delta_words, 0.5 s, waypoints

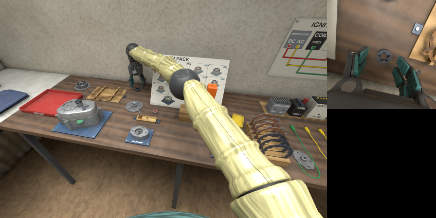R -179 525 867, 0 100 0, -98 0 21, 71. Base. Camera 571, 0 65 76, 100 0 0

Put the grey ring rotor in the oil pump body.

R left 7 down 14 near 4 close 19 B500500500
